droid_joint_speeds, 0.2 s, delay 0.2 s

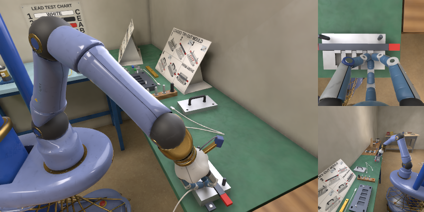R joints 32 23 -5 102 32 43 46, 531 -235 49, 42 11 -90, -20 -96 -21, 5, tips 0 -10 147, 8 5 146, -11 6 148. Torso joints 427. Base. Camera 387 -556 532, 7 83 -55, 99 -11 -4

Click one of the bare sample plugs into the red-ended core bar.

[0.01, 0.01, 0.01, 0.00, 0.02, 0.00, -0.01, 1.00, 0.000, 0.000, 0.000, 0.000, 0.000, 0.000, 0.000, 0.000, 0.000, 0.001, 0.000, 0.000, 0.00]
